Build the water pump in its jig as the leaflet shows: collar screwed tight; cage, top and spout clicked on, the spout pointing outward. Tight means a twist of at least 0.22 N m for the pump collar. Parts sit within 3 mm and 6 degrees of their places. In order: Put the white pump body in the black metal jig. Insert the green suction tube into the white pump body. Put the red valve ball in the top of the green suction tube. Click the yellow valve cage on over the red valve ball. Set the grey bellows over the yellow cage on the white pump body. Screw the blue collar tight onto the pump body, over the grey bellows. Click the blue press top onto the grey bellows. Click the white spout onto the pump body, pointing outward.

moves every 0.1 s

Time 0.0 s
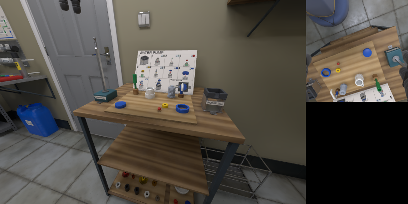C525 R456465328500600500422500563152t500408677i515590678m485590678e540432248

R499499499t500501500i500499500m500499500
Rt500509500i500491500m500491500
Rt500512500i500488500m500488500
R500498499t500511499i500489499m500489499
Rt500508499i500490499m500490499
Rt500506500i500489500m500489500
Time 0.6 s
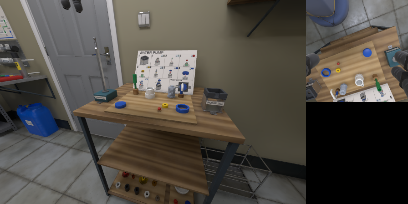C525 R456464328500600500422500563127t500423676i515573678m485573678e540432249

Rt500506500i500488500m500488500
Rt500506500i500488500m500488500
Rt500507500i500488500m500488500
Rt500508500i500488500m500488500
Rt500509500i500488500m500488500
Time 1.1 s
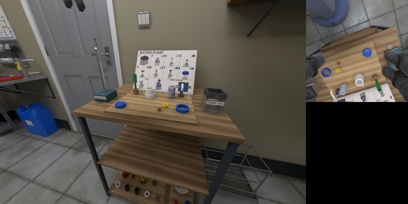C525 R456464328500600500422500563098t500434677i515555678m485555678e540432249

Rt500509500i500488500m500488500
Rt500509500i500489500m500489500
Rt500510500i500495500m500495500
Rt500510500i500496500m500496500
Rt500510500
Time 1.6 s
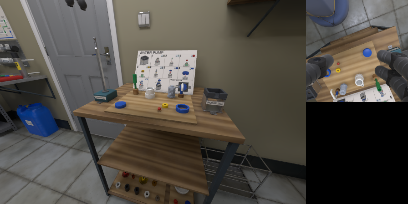C525 R456464328500600500422500563072t500449677i515543678m485543678e540432249

Rt500503500i500496500m500496500
Rt500514498i500487498m500487498
Rt500502500i500499500m500499500
Rt500514498i500492499m500492499
Rt500499501i500506501m500506501
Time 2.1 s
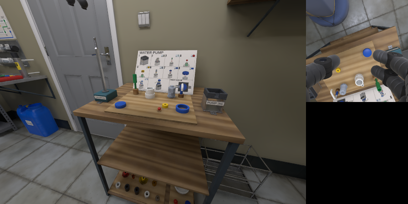C525 R456464328500600500422500563051t500462676i515535677m485535677e540432249

hold
hold
hold
Rt500499500
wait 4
R499499498
hold
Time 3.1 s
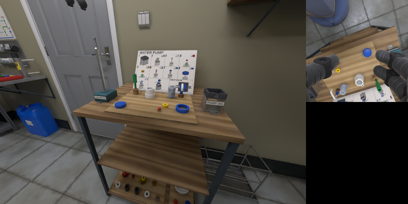C525 R456464328500600500422500563061t500457677i515541678m485541678e541432248

hold
R499499499
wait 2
R499498499
R499496499e500497501
R500492499e500493500
R500489499e500489500
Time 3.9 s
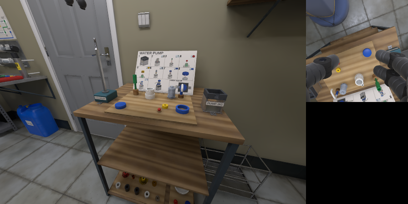C525 R456464328500600500422500563061t500457677i515541678m485541678e540432248

R499486499e500486500
R499483499e500483501
R499479499e500480501
R500476499e501479501
R500474499e501479502
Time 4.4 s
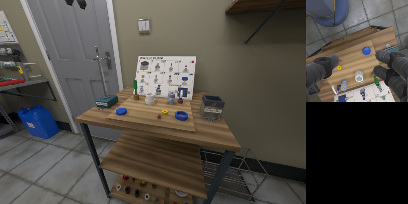C525 R456464328500600500422500563062t500457677i515541678m485541678e541432248

R499473499e502480503
R499474499e501479503
R499476499e501479502
R499478499e500479501
R499478499e500479501
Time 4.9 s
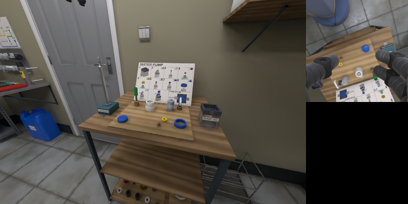C525 R456462328500600500422500563062t500457677i515541678m485541678e541432249

R499478499e500479500
R500479499e500479500
R500480499e500479500
R499478499e501479501
R499478499e500479501
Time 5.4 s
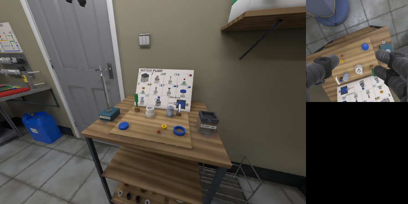C525 R456462328500600500422500563062t500457677i515541678m485541678e541432249

R499477499e501479501
R499478499e501479501
R499478499e501479501
R500479499e500479500
R500479498e501479500
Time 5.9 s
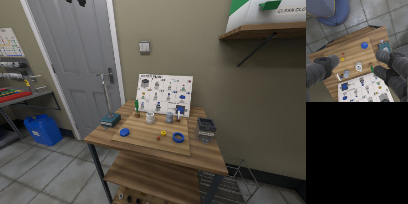C525 R456462328500600500422500563062t500457677i515541678m485541678e541432249

R499477498e501479501
R499477499e500479501
R499478499e500479501
R499480499e500479501
R499477499e501479501
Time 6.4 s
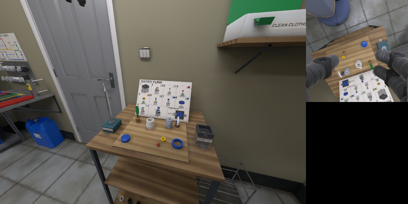C525 R456463328500600500422500563062t500457677i515541678m485541678e541432249

R499477499e501479501
R500478499e501479500
R500479499e501479501
R499479498e500479501
R499477499e500478501
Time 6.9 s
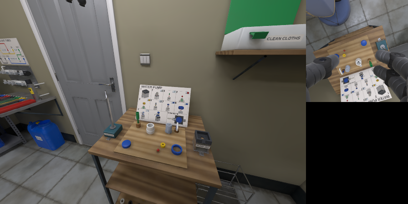C525 R456463328500600500422500563062t500457677i515541678m485541678e541431249

R499477499e500478500
R499477499e500478501
R499477498e501479501
R499478499e501480501
R500479499e501480501
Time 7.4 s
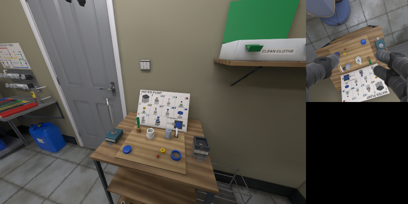C525 R456462328500600500422500563062t500457677i515541678m485541678e541432249

R499479499e500479501
R499477499e500478501
R499476498e500478501
R499477498e501479501
R499478499e501479501
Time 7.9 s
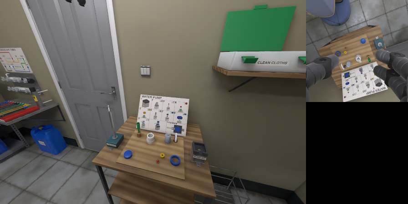C525 R456462328500600500422500563062t500457677i515541678m485541678e541431249

R499480499e500478500
R499483499e499477498
R500486499e499481498
R500489499e500487499
R499493498e501494501
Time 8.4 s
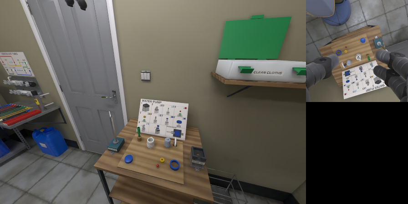C525 R456465328500600500422500563062t500457677i515541678m485541678e540431248

hold
R499498499
hold
hold
hold
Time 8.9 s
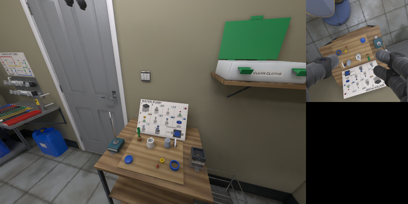C525 R456464328500600500422500563062t500457677i515541678m485541678e540432248

B498500503
B490500514
B479499529
B467499545
B458498558
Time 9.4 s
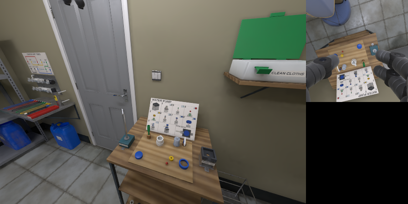C525 R455464327499600500422500563062t500457677i515541678m485541678e541431248

B453497567
B449497572
B449497571
B453497566
B459498558
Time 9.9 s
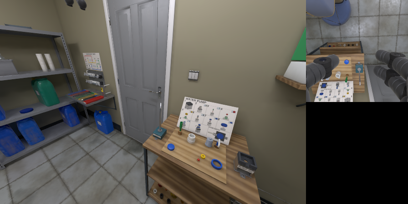C525 R456464328500600500422500563062t500457677i515541678m485541678e543432249

B467499545
B478499529
B490500514
hold
hold
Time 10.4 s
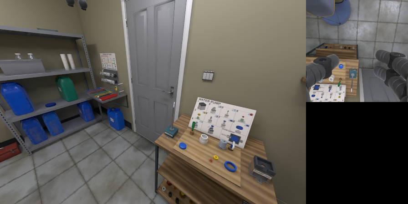C525 R456464328500600500422500563062t500457677i515541678m485541678e540432249

hold
hold
hold
hold
hold
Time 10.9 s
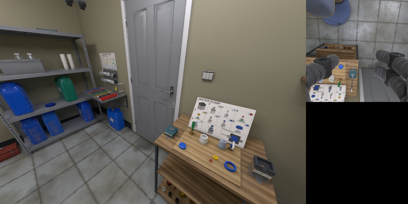C525 R456464328500600500422500563062t500457677i515541678m485541678e540432248

hold
hold
R498500498499501501500
R498501498498503502500
R498502500497504504500
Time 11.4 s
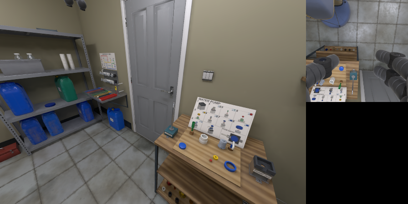C525 R456465328498600498424500565062t500457677i515541678m485541678e541432249

R498503501496506507500e512501502
R498505502494509509500
R498505503493511510500e519502504
R497506506492512511500e522503506
R497506509492514513500e525503506
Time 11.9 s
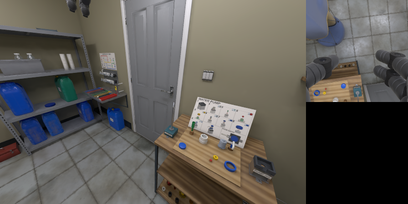C525 R454468330480597488437497578062t500457677i515541678m485541678e549433251

R497506513491517514500e528505508
R498507518490519515500e532507508
R500508523490521516500
R503510529490523517500
R506511536490526517500e539510508
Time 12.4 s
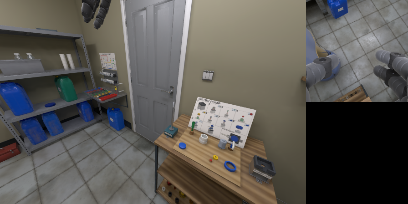C525 R454472343449585484471500596062t500457677i515541678m485541678e565437256

R510515543490528517500e542512508
R516519548491529516500e544515508
R523524553491530514500e544517508
R531530558491532513500e545519507
R539537561492534512500e545520507
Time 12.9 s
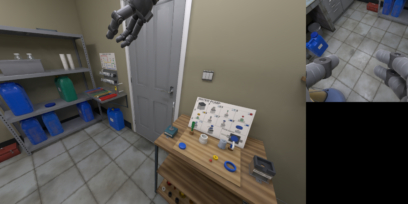C525 R465485371425567505521517596062t500457677i515541678m485541678e586445262

R548545561493534510500e545523506
R557552559493534507500e545525506
R564561556493534505500e544528506
R572568551493535502500e543529506
R577573543494534500500e541531505
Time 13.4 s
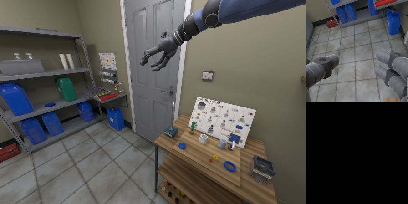C525 R498516401432562540569534564062t500457677i515541678m485541678e609460266

R581577535494532497500e540532504
R582579525495530495500e537532504
R582580517495529494500e535532503
R580578507495526492500e531532502
R577574499495523491500e528531502
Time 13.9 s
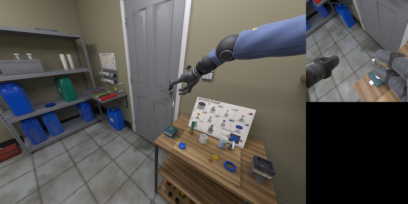C525 R542557411463571560593531521062t500457677i515541678m485541678e629477267

R574570492495521490500e526530501
R568565487495519489500e524530502
R562558483496517489500e521528501
R556552481496515489500e518525501
R550545479496513489500e516524501
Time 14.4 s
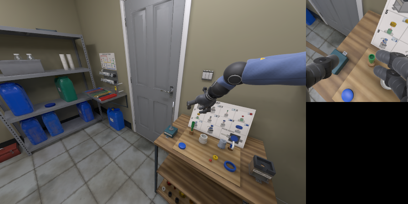C525 R576589404494578562598516490062t500457677i515541678m485541678e642492266

R543539480497511490500e513522501
R537532481497508491500e511518500
R530526483497507492500e509516501
R522518486498505494500e507513501
R515514490499504495500e505510501
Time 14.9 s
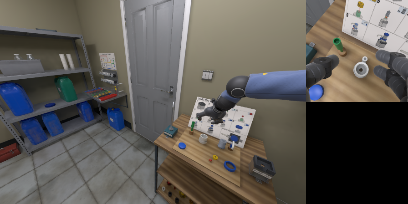C525 R594603395511580558597503478062t500457677i515541678m485541678e648501265

R509507494e503506501
R503502497499501498500e501503501
R500499499e500503502
hold
hold
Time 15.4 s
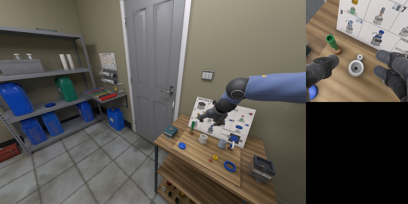C525 R596605394514581557597500476062t500457677i515541678m485541678e649502265

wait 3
R498498500
hold
R498499500
R498499500
hold
R498500500
R499506500
R499514500
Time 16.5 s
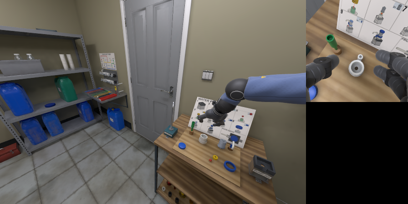C525 R595607394514581557597500476062t500457677i515541678m485541678e649502266

R499525500
R498534500
R498540500
R498539499e504525510
R499531499e503520507
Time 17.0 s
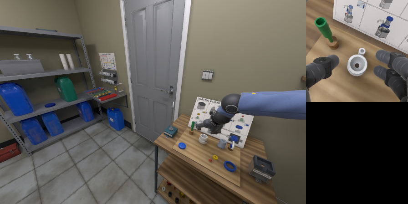C525 R595625394514581557597500476062t500457677i515541678m485541678e650513270

R498522499e503516505
R498511500
hold
hold
hold
R500500502490500502500
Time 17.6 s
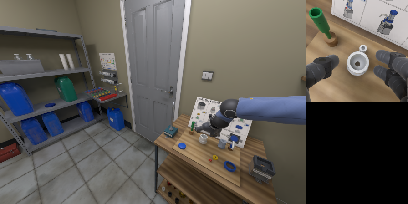C525 R595630394514581557597500476062t500457677i515541678m485541678e651517272

R501502505479500504500
R501503509471500506500
R501506509467501507500
R501512508468501506500
R500519507473501505500
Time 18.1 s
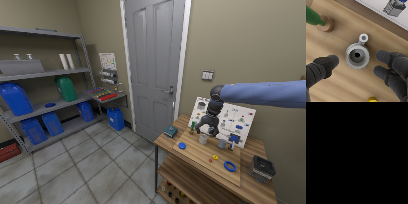C525 R597634396505599514597499476062t500457677i515541678m485541678e634516289

R499522504484500503500
R499519501
R499511498
R499503499
hold
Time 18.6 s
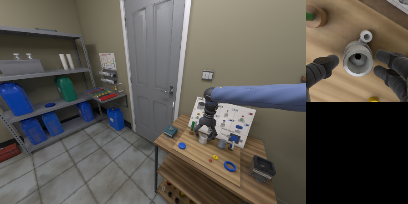C525 R596642397502600500597498476062t500457677i515541678m485541678e627522298

hold
hold
Rt500505500i500496500m500496500
R499498500i500495500m500495500
R499498501t500505500i500495500m500495500
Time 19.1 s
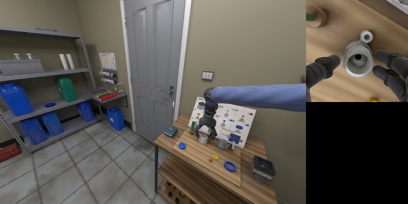C525 R596642397502600500597498476056t500461677i515539678m485539678e627522298

Rt500506500i500495500m500495500
Rt500506500i500495500m500495500
Rt500506500i500495500m500495500
Rt500506500i500495500m500495500
Rt500501500i500495500m500499500
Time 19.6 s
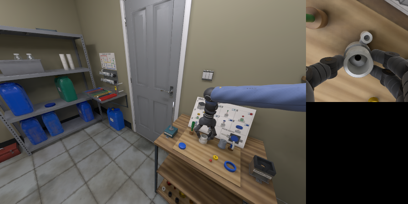C525 R596642397502600500597498476042t500467677i515532679m485533678e626522298

Rt500504499i500497499m500497499
Rt500512497i500492498m500491498
Rt500519493i500487496m500486496
Rt500521493i500485496m500484496
R499497500500501500500i500484496m500483496
R499489500500503500500
R500478499500506500500i500484495
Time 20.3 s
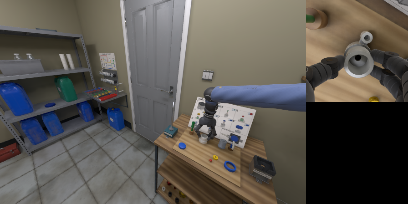C525 R597641397502600500597498474039t500470676i515531678m485532678e626521298

R503464495500517500500e499478492
R508456491500529500500e501471487
R515454484501538500500e508471481
R521460479500543500500e514475476
R525468476500546501500e515476475
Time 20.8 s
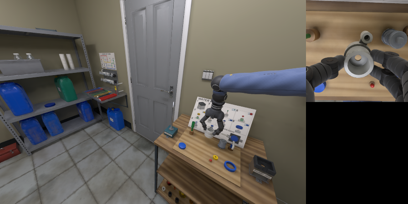C525 R602623392502600500576499435039t500470676i515531678m485532678e631507288

R526475475500547501500e515479474
R525482474500546500500e515483475
R525484475500545500500e519492476
R526486475500545500500e517491476
R526490474499546501500e518495475
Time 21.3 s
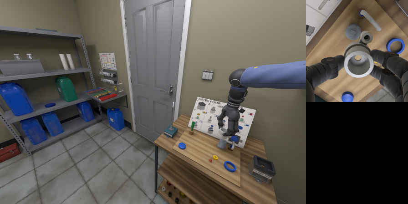C525 R617612378501600501494501400039t500470676i515531678m485532678e640498273

R526491474499546501500e517496476
R526492474500546501500e516494475
R526494474500545500500e519500475
R527494473499546500500e521506475
R528495473499546501500e517500474
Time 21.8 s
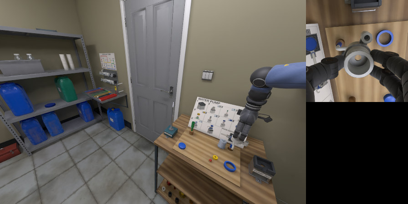C525 R631609364499600501422500437039t500470676i515531678m485532678e650496259

R529496471499546501500e517500472
R531496469499545500500e520506470
R533499467499545500500e517502469
R534505468499542500500e516503469
R530510470499536501500e518511473
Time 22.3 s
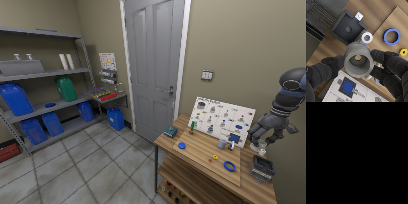C525 R648608348499600501401499514039t500470676i515531678m485532678e659496242

R520517479499525500500e516517483
R508519491499513500500e510516495
R500513499499505500500
hold
hold
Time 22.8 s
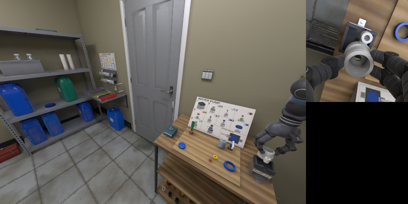C525 R654616343498600500408498538039t500470676i515531678m485532678e664501237

hold
R496503487507499500500
R494509478513499501500
R496511478515500502500
R498509489513500502500
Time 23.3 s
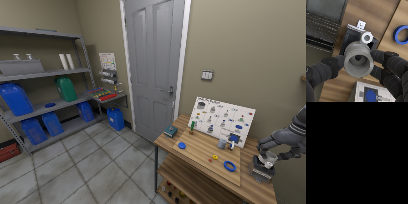C525 R653619337497599514407492537039t500470676i515531678m485532678e672507221

R498508497508500502500
R497506500
R498502499
R499499496
R499498495
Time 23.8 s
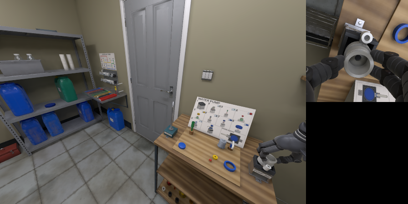C525 R653622336495598521408488536039t500470676i515531678m485532678e675511214

R499499497498500500500
R498500502494500499500e494493519
R498501505491500499500
R498502506490500498500
R498502505491500498500
